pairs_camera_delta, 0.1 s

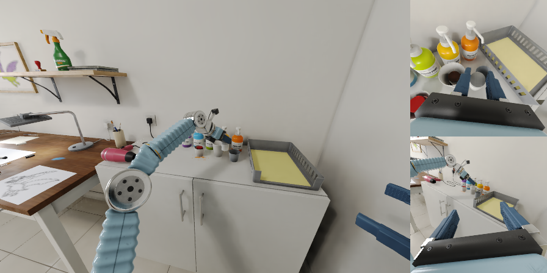R 341 136 264, -39 -27 88, 86 -46 24, 94. L 102 14 696, 64 35 68, 62 28 -73, 36. Camera 397, 0 -93 -37

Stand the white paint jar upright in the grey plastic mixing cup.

R: position x=+0 y=+0 z=+0 rotation rx=+0.1 ry=+0.0 rz=-0.1 | L: position x=+10 y=-1 z=+1 rotation rx=+0.5 ry=+0.7 rz=-0.1 grip=-3
